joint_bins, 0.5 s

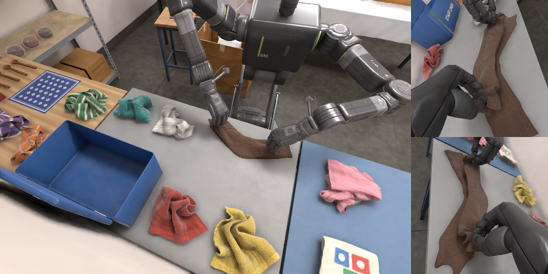R joints -25 147 12 126 -34 2 150, 437 -179 841, 0 0 -100, 66 75 0, 0, tips 16 44 122, 21 57 126, 4 55 124, -13 52 122, -27 54 109. L joints 90 40 -80 99 95 -60 -20, 509 69 842, 0 0 -100, -26 97 0, 0, tips 17 -46 121, 21 -61 126, 5 -58 125, -13 -55 122, -28 -56 109. Torso joints 181. Base. Camera 964 -108 1514, -53 -14 -84, -25 97 0

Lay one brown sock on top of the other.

123 126 127 130 127 124 125 0 128 128 128 128 128 128 128 128 128 128 128 128 128 128 128 124 131 127 133 124 132 129 0 128 128 128 128 128 128 128 128 128 128 128 128 128 128 128 128 128 128 128
